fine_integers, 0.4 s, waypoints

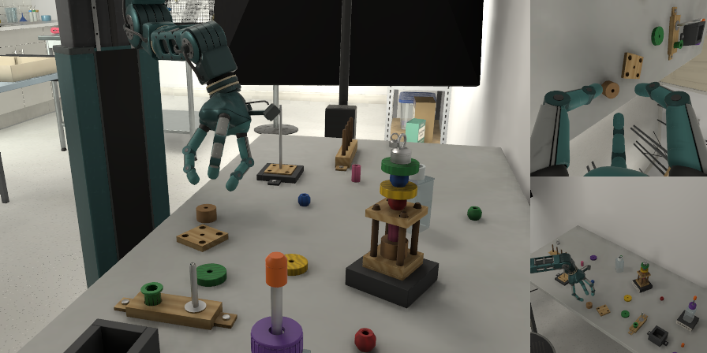R 471 -97 72, 34 -51 -79, -21 -86 47, 56, tips 0 -36 153, 31 18 153, -31 18 153. Base. Camera 1193 -589 372, -72 61 -33, 65 76 -1
47143,-9692,7210,25597,-1528,5245,5598,0,-3625,15270,3144,1815,15264,-3145,1816,15264,0,0,0

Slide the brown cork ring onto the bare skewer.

48684,-11933,3016,25592,-1525,5254,5627,0,-3623,15275,3099,1847,15295,-3100,1848,15295,-11,0,0
